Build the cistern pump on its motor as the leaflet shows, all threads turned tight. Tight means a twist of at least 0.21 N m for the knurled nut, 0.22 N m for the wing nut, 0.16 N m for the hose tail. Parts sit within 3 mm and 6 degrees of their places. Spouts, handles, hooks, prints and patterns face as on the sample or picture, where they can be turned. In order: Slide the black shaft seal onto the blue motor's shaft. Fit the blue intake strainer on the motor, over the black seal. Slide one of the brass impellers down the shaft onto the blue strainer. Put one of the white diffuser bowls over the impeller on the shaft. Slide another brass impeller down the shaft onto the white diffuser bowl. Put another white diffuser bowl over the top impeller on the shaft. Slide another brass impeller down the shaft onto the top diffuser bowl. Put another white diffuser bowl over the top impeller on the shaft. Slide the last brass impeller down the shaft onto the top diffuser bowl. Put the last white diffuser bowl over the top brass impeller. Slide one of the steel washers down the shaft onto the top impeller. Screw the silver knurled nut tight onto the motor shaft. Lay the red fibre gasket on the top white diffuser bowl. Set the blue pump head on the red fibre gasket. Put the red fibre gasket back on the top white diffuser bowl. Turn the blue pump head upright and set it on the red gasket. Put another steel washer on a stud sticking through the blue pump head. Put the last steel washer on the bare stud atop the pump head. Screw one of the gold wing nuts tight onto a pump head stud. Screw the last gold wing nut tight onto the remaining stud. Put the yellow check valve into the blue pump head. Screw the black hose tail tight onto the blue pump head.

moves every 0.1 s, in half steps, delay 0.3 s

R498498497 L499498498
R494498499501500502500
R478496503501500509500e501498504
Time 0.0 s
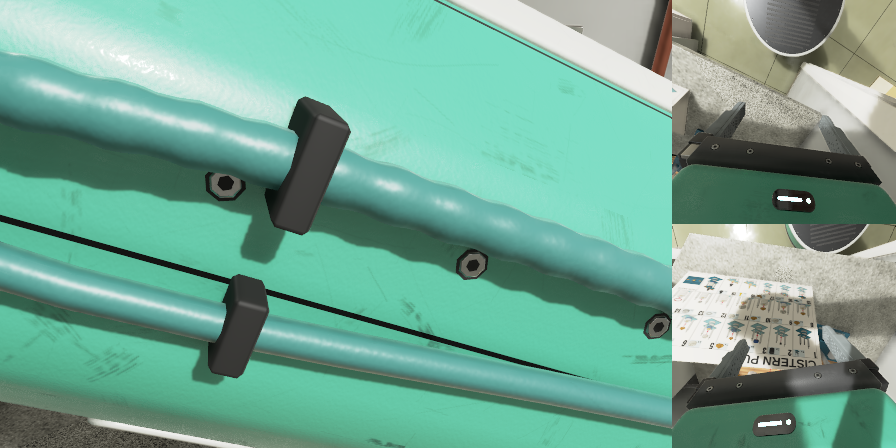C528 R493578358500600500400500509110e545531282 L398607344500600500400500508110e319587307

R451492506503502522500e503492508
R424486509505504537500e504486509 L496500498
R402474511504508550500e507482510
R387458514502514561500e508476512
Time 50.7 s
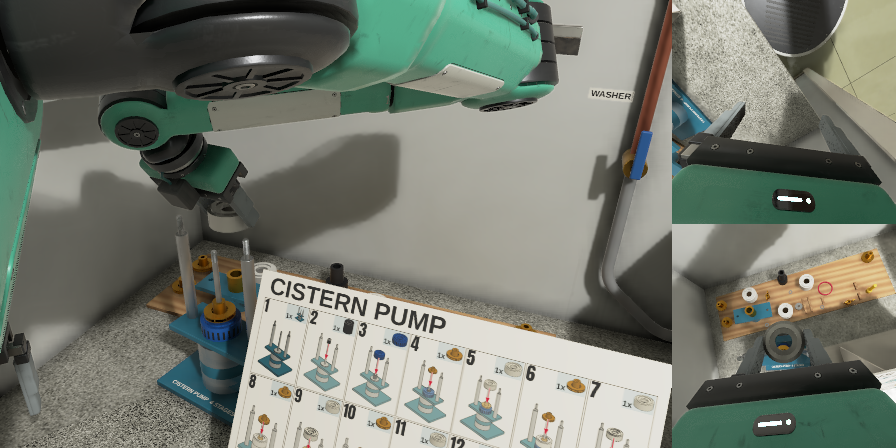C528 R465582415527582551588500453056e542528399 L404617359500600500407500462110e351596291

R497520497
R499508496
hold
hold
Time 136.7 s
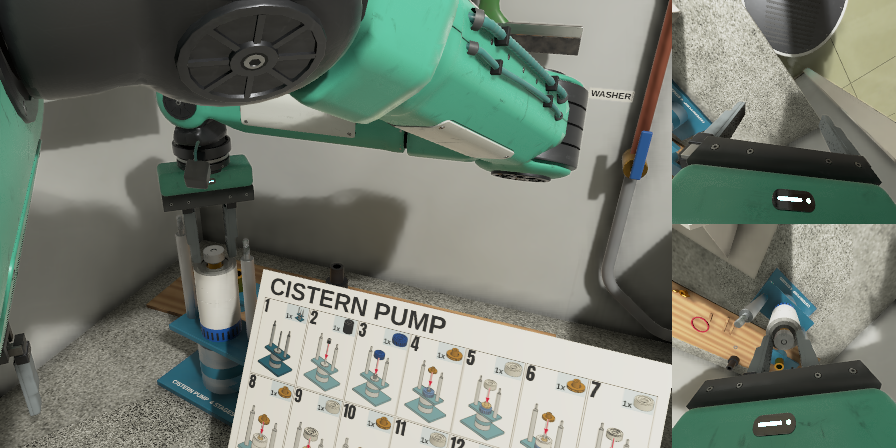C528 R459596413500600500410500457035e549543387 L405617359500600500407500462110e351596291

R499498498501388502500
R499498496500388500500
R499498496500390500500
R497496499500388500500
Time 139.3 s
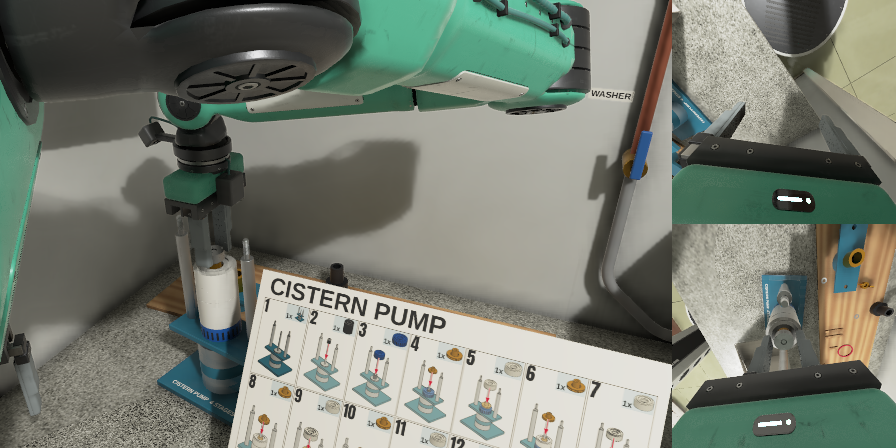C528 R459596413499600501537500593035e550527393 L405617359500600500407500462110e351597291

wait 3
R499498496500546500500e496500501
R499498496500592500500
R499498496500610500500
R499498496500612500500
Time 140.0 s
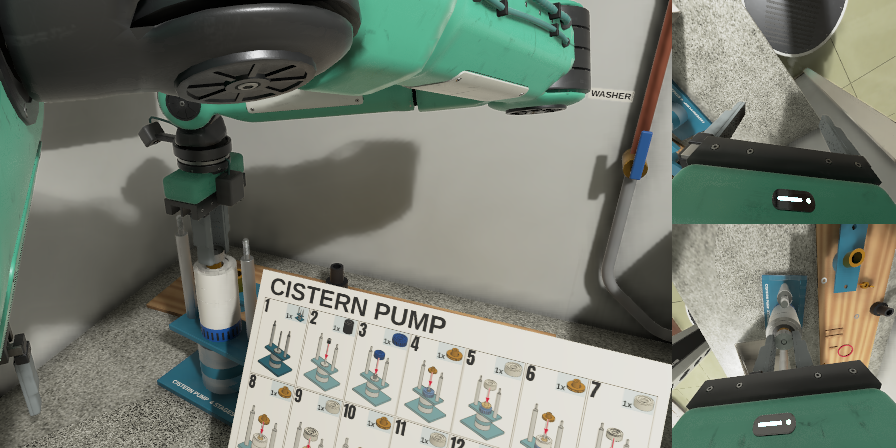C528 R459596412499600501537500593025e550527393 L405617359500600500407500462110e351597291

R499498496500612500500
R499498498500612500500
R499498498500612500500
R499498498500612500500e497510499
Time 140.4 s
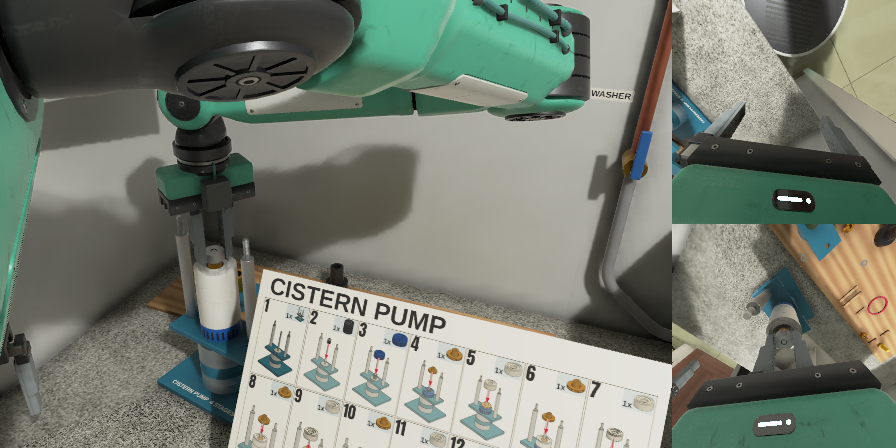C528 R459596412499600501590501544025e550529392 L405617359500600500407500462110e351596291

R499498498500612500500
R499498496500612500500
R499500496500612500500
R499500496500612500500
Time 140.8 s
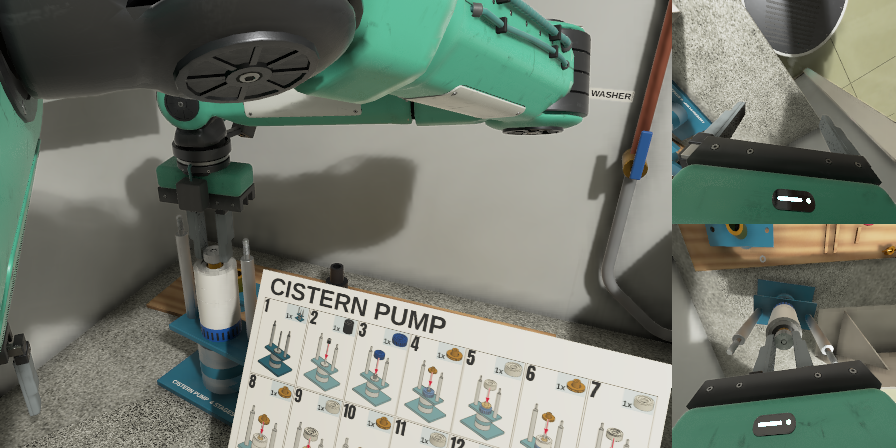C528 R459596412499600501593501464025e550532391 L404617359500600500407500462110e351597291

R499500496500612500500
R499500496500612500500
R499500496500612500500e498512494
R499500496500612500500
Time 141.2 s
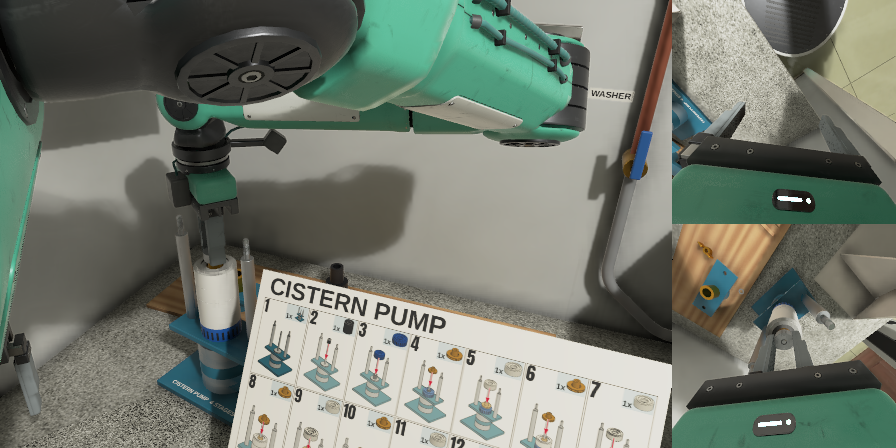C528 R459596413500600501538501407025e550535390 L405617359500600500407500462110e351597291

R499500496500612500500
R499500496500610500500
R499500496500612500500
R499500496500612500500
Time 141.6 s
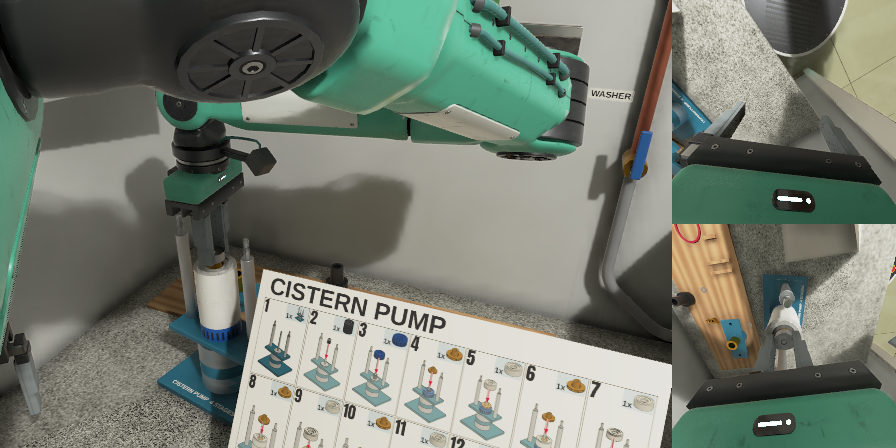C528 R459596413500600501458500409025e549538388 L405617359500600500407500462110e351596291

R499500496500612500500
R499500496500612500500e497516492
R499500496500612500500
R499500496500612500500
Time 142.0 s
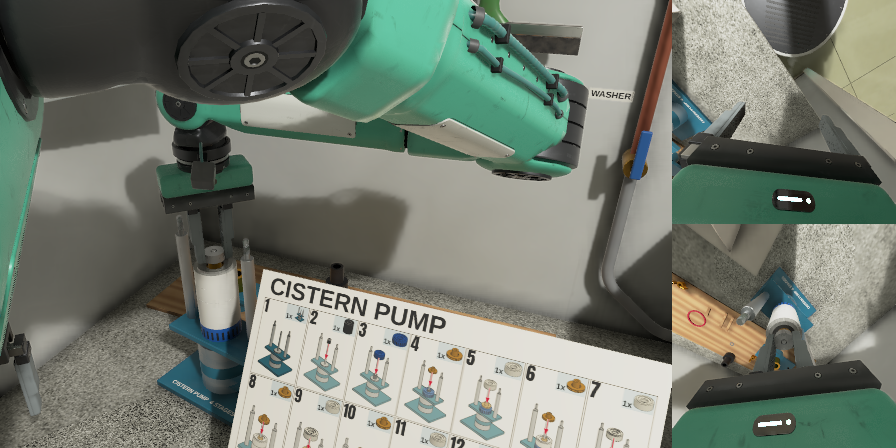C528 R459596413499600501405500469025e549543386 L405617359500600500407500462110e351596291

R499500496500612500500
R499500496500612500500
R499500496500612500500
R499500496500610500500e490524491
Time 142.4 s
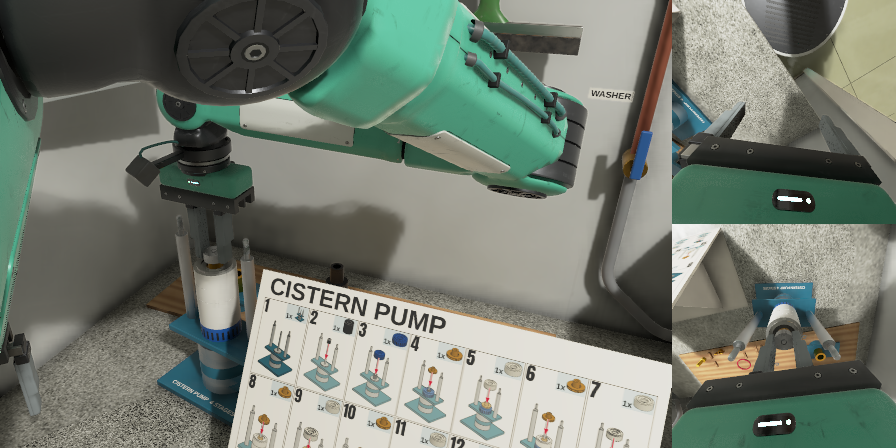C528 R459596413499600501413499549025e548547384 L405617359500600500407500462110e351596291

R499500496500590500500
R499500496500564500500
R499500496500534500500
hold
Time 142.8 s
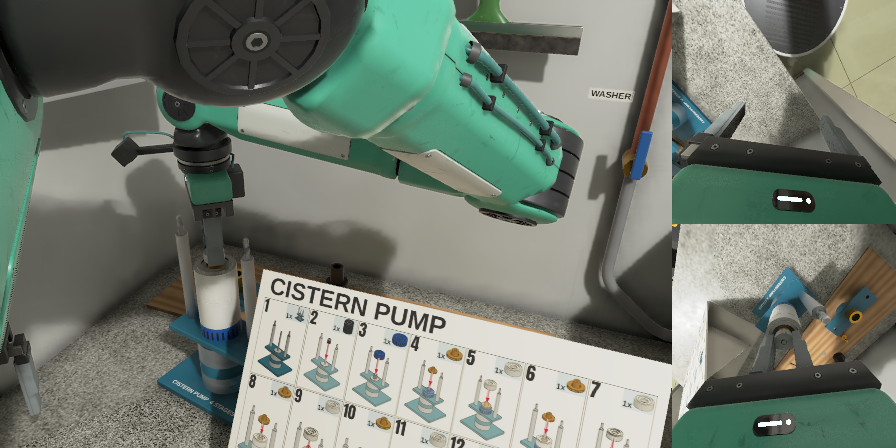C528 R459596413499600501475499597025e547552381 L405617359500600500407500462110e351596291

R499500496500502500500
hold
R499500496500500500511
hold
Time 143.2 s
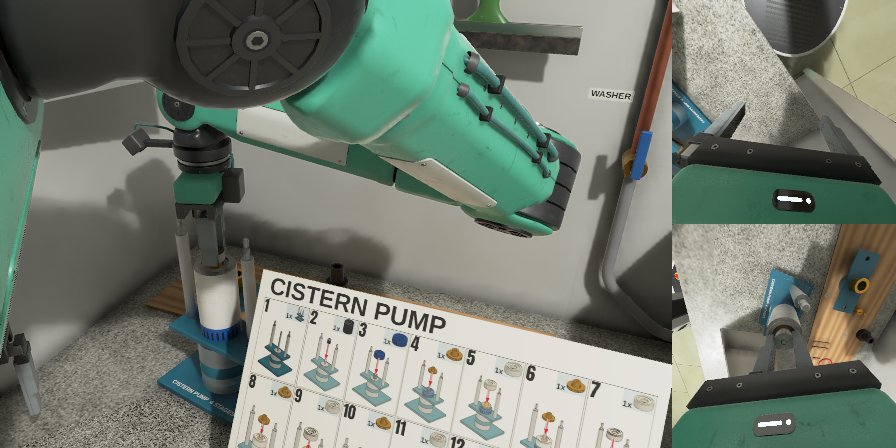C528 R459596413499600501505499600025e546554380 L405617359500600500407500462110e351597291

hold
hold
R499496498500492500500
R499496498500454500500
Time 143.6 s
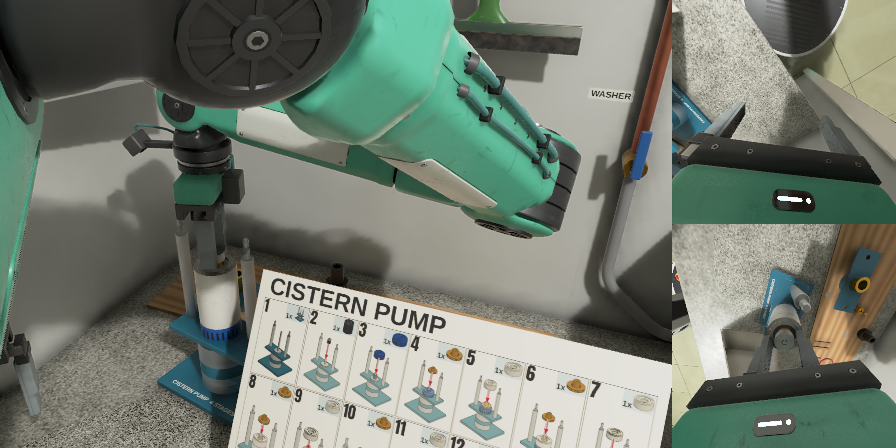C528 R459597413499600501506499600036e546555380 L405617359500600500407500462110e351597291

R499498498500412500500
R499498496500392500500
R499496496500390500500
R497496499500388500500
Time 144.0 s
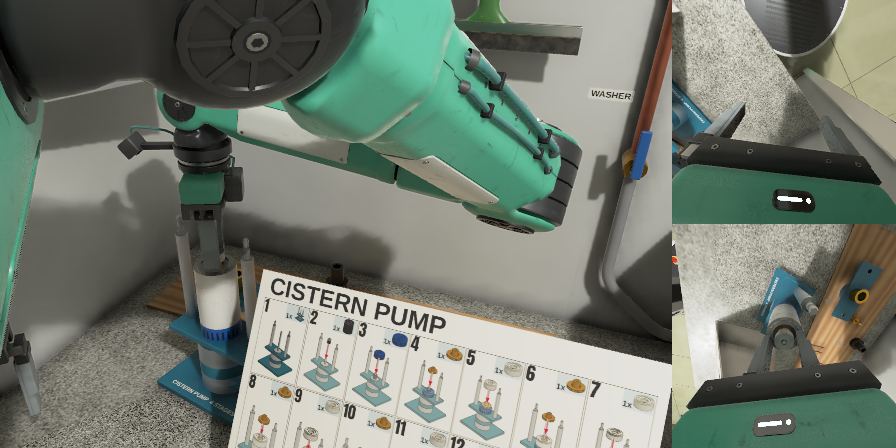C528 R459596413499600501483499599036e547554381 L405617359500600500407500462110e351597291

R499498498500388500500e503472516
R499498496500388500500
R499498498500388500500
R499498498500388500500
